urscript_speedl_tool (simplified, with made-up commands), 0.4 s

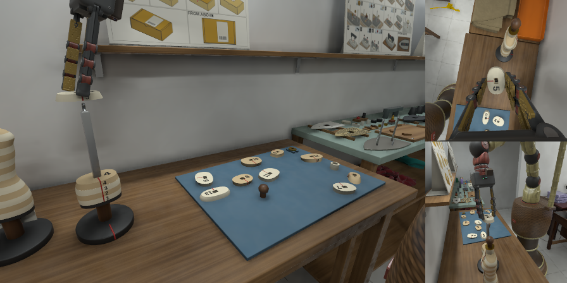R -239 39 410, -23 96 -18, -64 -1 77, 46. Camera 355, 0 34 94, 100 -1 0

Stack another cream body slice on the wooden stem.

speedl(in_tool([-0.016, 0.000, 0.038, 0.00, 0.00, 0.00]), a=5)
rq_move(169)
